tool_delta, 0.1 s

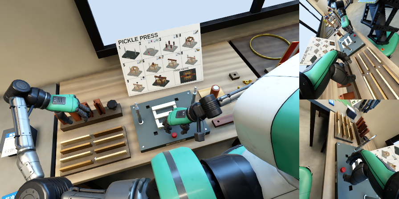R 41 705 342, 0 100 0, -96 0 27, 38, tips 15 20 124, 24 73 126, 6 73 125, -10 40 66, -22 40 58. L -338 598 355, -1 100 0, -97 -1 -23, 41, tips 15 -19 125, 24 -75 125, 7 -75 125, -10 -40 66, -21 -39 59. Base. Camera 796, -8 81 58, 100 10 0

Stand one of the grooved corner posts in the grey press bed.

R500500500500500500499t500500500i500500500m500500500r500500500l500500502 L500500500500500500499t500499500i500501500m500501500r499500500l500500500 B495504499
